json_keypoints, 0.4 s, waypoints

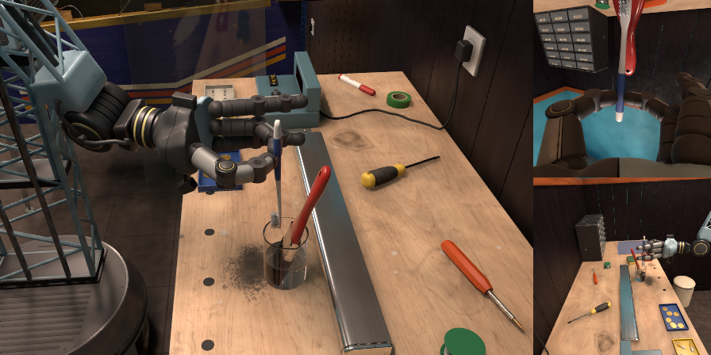R 521 681 234, 37 93 -7, -93 37 1, 7, tips 0 -19 158, 30 96 176, 0 12 159, -30 106 172. Camera 1086 621 610, -81 6 -59, 8 100 -1
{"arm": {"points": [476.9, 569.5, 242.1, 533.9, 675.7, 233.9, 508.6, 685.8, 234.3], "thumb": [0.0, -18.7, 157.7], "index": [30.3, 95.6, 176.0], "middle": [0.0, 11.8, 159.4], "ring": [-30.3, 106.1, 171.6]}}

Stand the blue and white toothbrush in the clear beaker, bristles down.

{"arm": {"points": [464.6, 573.0, 190.7, 519.3, 680.0, 183.7, 500.9, 687.5, 181.8], "thumb": [0.0, -14.9, 155.6], "index": [30.3, 95.4, 176.1], "middle": [0.0, 7.0, 157.3], "ring": [-30.3, 107.7, 170.8]}}
